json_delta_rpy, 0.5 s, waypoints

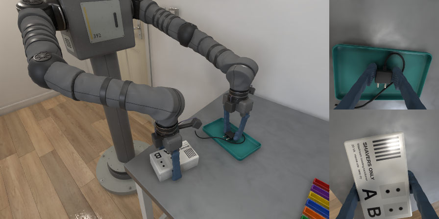R 669 -133 16, 2 3 -100, 96 -29 1, 89. L 741 147 24, 11 -3 -99, 97 -23 12, 34. Camera 934 -385 511, -60 54 -59, 68 74 -2

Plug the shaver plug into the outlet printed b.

{"right": {"position": {"x": -6.2, "y": -2.0, "z": 68.6}, "rotation": {"roll": -1.3, "pitch": 6.3, "yaw": -24.6}, "grip": 0.64}, "left": {"position": {"x": -46.0, "y": -64.1, "z": 114.1}, "rotation": {"roll": 0.2, "pitch": -0.2, "yaw": -29.0}, "grip": 0.20}}
